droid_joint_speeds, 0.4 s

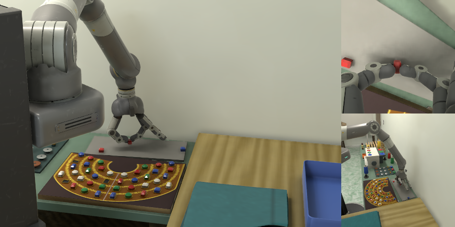R joints -49 75 -21 76 23 39 29, 584 354 36, 5 -2 -100, 92 -40 5, 7, tips 0 -17 158, 30 115 165, 0 12 160, -30 117 164. Torso joints 899. Base. Camera -590 -1088 892, 64 67 -37, 73 -68 2

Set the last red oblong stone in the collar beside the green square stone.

[-0.06, -0.36, 0.08, 0.82, 0.33, -0.49, 0.18, 0.98, 0.000, 0.000, 0.000, 0.000, 0.000, 0.000, 0.000, 0.000, 0.000, 0.000, 0.000, 0.000, 0.000, 0.000, 0.000, 0.000]
